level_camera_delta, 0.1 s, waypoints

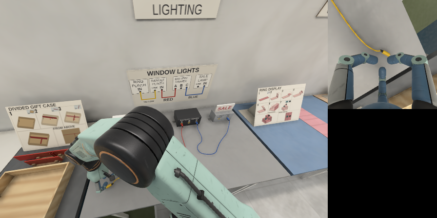R -281 638 164, 8 99 -11, -84 0 -54, 24, tips 0 -20 132, 17 10 132, -18 10 133. Base. Head -9 43. Camera 705, 0 68 73, 100 0 0

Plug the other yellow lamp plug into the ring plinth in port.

R507559497500504500501t500500500i501500500m500501500 B500500500 E500500
